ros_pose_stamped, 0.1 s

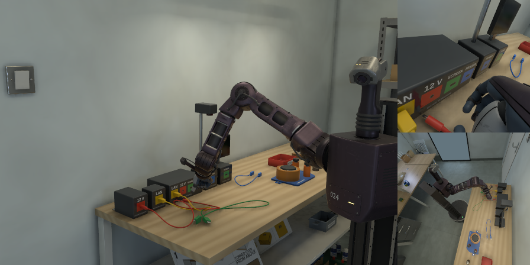R 327 -554 51, 27 -27 -92, -71 -71 0, 10, tips 14 23 90, 15 55 91, 5 37 63, -8 34 55, -17 33 50. Base. Camera 932 765 574, -42 -89 -20, -90 43 1
pose: {position: {x: 0.3267, y: -0.5538, z: 0.0513}, orientation: {x: 0.905, y: -0.376, z: 0.181, w: 0.076}}
gripper: {position: 0.0101}
thumb: {thumb_x: 0.0144, thumb_y: 0.0234, thumb_z: 0.0902}
index: {index_x: 0.0149, index_y: 0.0555, index_z: 0.0915}
middle: {middle_x: 0.0052, middle_y: 0.0366, middle_z: 0.0629}
ring: {ring_x: -0.0079, ring_y: 0.0336, ring_z: 0.0552}
little: {little_x: -0.0174, little_y: 0.0328, little_z: 0.0500}
base: {forward: 0.0000, left: 0.0000, turn_left: 0.000}

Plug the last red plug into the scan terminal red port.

pose: {position: {x: 0.3266, y: -0.5554, z: 0.0357}, orientation: {x: 0.899, y: -0.388, z: 0.187, w: 0.082}}
gripper: {position: 0.0100}
thumb: {thumb_x: 0.0145, thumb_y: 0.0234, thumb_z: 0.0907}
index: {index_x: 0.0149, index_y: 0.0556, index_z: 0.0915}
middle: {middle_x: 0.0052, middle_y: 0.0367, middle_z: 0.0622}
ring: {ring_x: -0.0080, ring_y: 0.0336, ring_z: 0.0553}
little: {little_x: -0.0172, little_y: 0.0328, little_z: 0.0501}
base: {forward: 0.0001, left: -0.0001, turn_left: 0.000}
